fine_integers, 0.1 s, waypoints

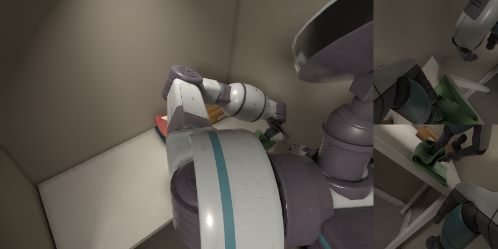R 539 -330 740, 20 -4 -98, 90 39 17, 16, tips 21 33 154, 23 84 155, 9 54 93. L 635 -194 837, 17 34 -92, -52 83 21, 0, tips 23 -40 154, 26 -61 154, 9 -56 78. Base. Camera -158 256 1701, 73 -4 -68, -7 -100 -2
53925,-33040,74005,16305,24605,1174,1627,2149,3254,15360,2292,8444,15500,854,5399,9303,63539,-19380,83667,-7395,27499,4250,0,2294,-4009,15441,2555,-6109,15409,879,-5598,7828,0,0,0

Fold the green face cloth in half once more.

53919,-33068,74039,16265,24609,1229,1726,2169,3255,15366,2337,8627,15584,848,5398,9312,63701,-19719,83079,-7641,27459,4623,0,2458,-6998,14396,3064,-3593,14298,881,-5536,7859,1,0,2
